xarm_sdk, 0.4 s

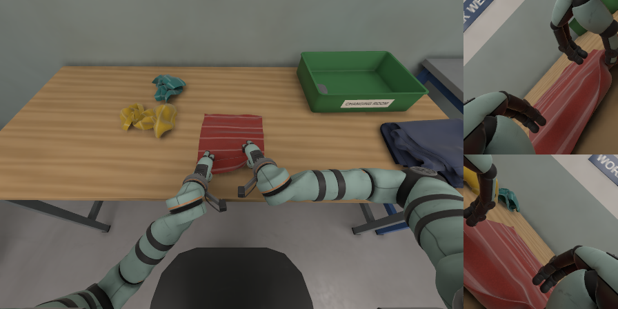R 461 -52 39, 41 10 -90, 88 22 43, 34, tips 13 15 104, 18 61 105, 3 62 105. L 424 70 27, 42 -5 -91, -90 9 -42, 49, tips 12 -9 104, 17 -70 105, 3 -71 105. Base. Head 0 48. Camera 146 -1 534, 55 0 -84, 0 -100 0
right.set_servo_cartesian([461.3, -52.4, 39.4, 154.8, 0.1, 103.9])
right.set_gripper_position(353)
right.move_thumb(12.8, 15.5, 104.4)
right.move_index(17.9, 61.2, 105.1)
right.move_middle(3.1, 61.9, 105.1)
left.set_servo_cartesian([424.3, 69.8, 27.1, -155.0, -0.2, -95.9])
left.set_gripper_position(517)
left.move_thumb(12.3, -8.8, 104.1)
left.move_index(17.3, -70.0, 105.1)
left.move_middle(3.2, -70.8, 105.3)
base.move(0.0, 0.0, 0.0)
head.move(0.0, 48.1)

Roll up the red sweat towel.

right.set_servo_cartesian([456.6, -53.5, 36.5, 154.9, 0.1, 103.8])
right.set_gripper_position(227)
right.move_thumb(12.8, 21.5, 104.4)
right.move_index(17.9, 55.1, 105.1)
right.move_middle(3.1, 54.0, 105.1)
left.set_servo_cartesian([424.5, 69.8, 27.0, -155.0, -0.2, -95.9])
left.move_thumb(12.4, -8.5, 104.1)
left.move_index(17.3, -70.2, 105.1)
left.move_middle(3.2, -71.0, 105.4)
head.move(-0.1, 48.1)
